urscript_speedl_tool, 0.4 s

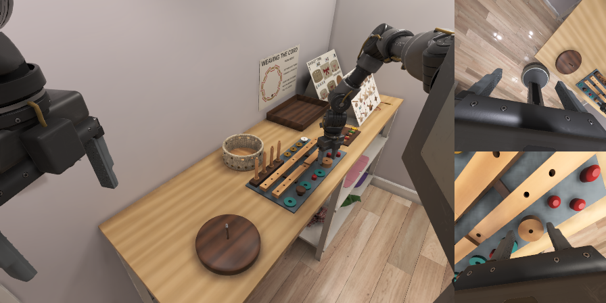R 420 709 910, 0 100 0, 92 0 39, 65. L -179 201 178, 0 100 0, 28 0 96, 110. Camera 1552, -3 58 82, 100 5 0

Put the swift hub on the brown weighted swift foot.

speedl(in_tool([0.001, 0.000, 0.028, 0.00, 0.00, 0.00]), a=5) # right
rq_move(104) # right
speedl(in_tool([0.000, 0.000, 0.000, 0.00, 0.00, 0.00]), a=5) # left
rq_move(0) # left
